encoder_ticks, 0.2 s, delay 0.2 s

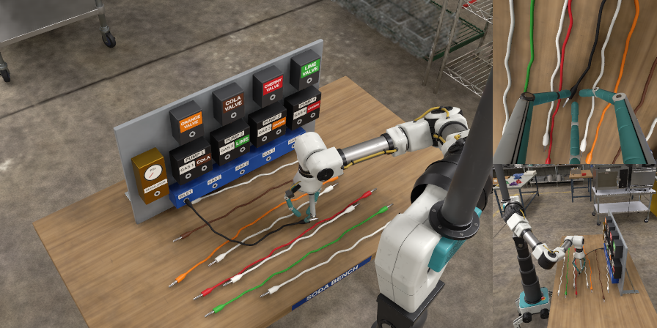R joints 41 51 -71 115 54 -84 92, 454 -223 32, 0 0 -100, 86 -52 0, 20, tips 0 -16 199, 15 8 198, -14 8 198. Torso joints 468. Base. Camera -214 737 1492, 47 -50 -73, -73 -68 -1
2512,2628,1236,3360,2661,1096,3098,20,0,-16,199,15,8,198,-14,8,198,468,0,0,2048

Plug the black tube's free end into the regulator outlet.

2495,2616,1228,3331,2641,1119,3093,27,0,-20,200,17,10,200,-18,10,200,468,0,0,2048
